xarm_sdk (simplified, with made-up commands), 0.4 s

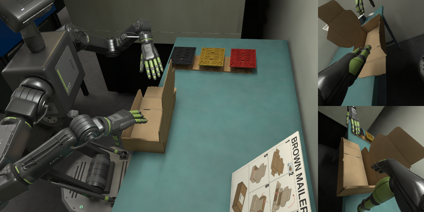R 361 -240 991, 15 19 -97, 59 77 24, 96, tips 15 -12 123, 21 106 124, 4 107 125, -13 107 122, -28 105 102. L 396 196 920, 3 -14 -99, -24 96 -14, 29, tips 55 -104 74, 27 -144 97, 4 -154 102, -18 -145 98, -39 -120 89. Base. Camera 579 -837 1690, -11 71 -69, 99 5 -11
right.set_servo_cartesian([361.4, -240.2, 991.0, 165.8, 0.0, 142.2])
right.set_gripper_position(850)
right.move_thumb(14.8, -11.9, 123.1)
right.move_index(21.2, 105.9, 124.0)
right.move_middle(4.2, 106.7, 124.9)
right.move_ring(-12.6, 106.6, 121.7)
right.move_little(-28.3, 104.6, 102.1)
left.set_servo_cartesian([396.2, 195.9, 919.7, -171.8, -0.2, -165.7])
left.set_gripper_position(261)
left.move_thumb(55.4, -104.1, 74.2)
left.move_index(26.8, -143.5, 96.6)
left.move_middle(3.9, -153.6, 101.7)
left.move_ring(-17.7, -144.7, 97.6)
left.move_little(-39.1, -120.4, 88.5)
base.move(0.0, 0.0, 0.0)

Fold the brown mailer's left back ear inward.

right.set_servo_cartesian([363.0, -231.9, 988.0, 166.9, 0.1, 142.9])
right.move_thumb(14.6, -12.1, 123.3)
right.move_index(21.3, 105.7, 124.0)
right.move_middle(4.1, 106.5, 124.9)
right.move_ring(-12.5, 107.4, 121.1)
right.move_little(-27.7, 104.7, 102.2)
left.set_servo_cartesian([396.2, 196.1, 919.8, -171.9, -0.2, -165.8])
left.set_gripper_position(264)
left.move_thumb(55.4, -103.6, 74.8)
left.move_index(26.2, -143.6, 96.6)
left.move_middle(3.9, -153.7, 101.5)
left.move_ring(-18.0, -144.3, 97.8)
left.move_little(-39.5, -122.7, 85.1)
